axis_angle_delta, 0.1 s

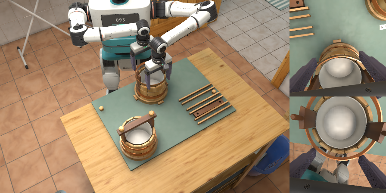R 300 115 179, -3 -1 -100, 48 -88 0, 113. L 436 189 180, 2 2 -100, 48 -88 -1, 113. Base. Camera 1321 109 1282, -58 0 -81, 4 100 -2

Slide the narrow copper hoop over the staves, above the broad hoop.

right position: 0.6 0.3 -1.5; rotation: 0.25 -0.96 -0.16 1.3; gripper: 11.2
left position: -0.6 -0.4 -1.7; rotation: -0.76 0.64 -0.11 2.0; gripper: 11.2
